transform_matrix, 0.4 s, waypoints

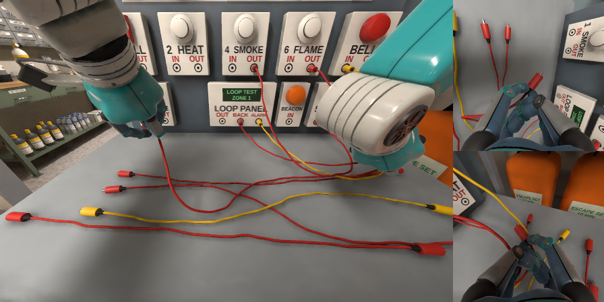R 408 -311 86, 38 -77 -52, -76 6 -65, 0, tips 0 24 80, 6 0 124, 0 -5 97, -10 0 125. L 425 140 134, 58 12 -81, 49 73 47, 0, tips 0 -24 80, 8 0 124, 0 5 96, -8 0 124. Base. Head 0 32. Camera 166 0 247, 85 0 -53, 0 -100 0
right matrix: -0.529 -0.756 0.385 0.408 -0.641 0.060 -0.765 -0.311 0.556 -0.652 -0.516 0.086; gripper: 0.000; thumb: 0.000 0.024 0.080; index: 0.006 0.000 0.124; middle: 0.000 -0.005 0.097; ring: -0.010 0.000 0.125
left matrix: -0.650 0.493 0.578 0.425 0.668 0.734 0.125 0.140 -0.363 0.467 -0.806 0.134; gripper: 0.000; thumb: 0.000 -0.024 0.080; index: 0.008 0.000 0.124; middle: 0.000 0.005 0.096; ring: -0.008 0.000 0.124
base: 0.000 0.000 0.000
head: 0.000 0.556

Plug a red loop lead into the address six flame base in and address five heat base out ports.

right matrix: -0.271 -0.821 0.503 0.446 -0.614 -0.254 -0.747 -0.336 0.741 -0.511 -0.435 0.088; thumb: 0.000 0.023 0.084; index: -0.003 0.000 0.119; middle: 0.000 -0.011 0.087; ring: 0.003 0.000 0.119
left matrix: -0.411 0.637 0.652 0.464 0.770 0.626 -0.126 0.029 -0.488 0.450 -0.748 0.166; thumb: 0.000 -0.023 0.084; index: -0.002 0.000 0.119; middle: 0.000 0.011 0.086; ring: 0.002 0.000 0.119
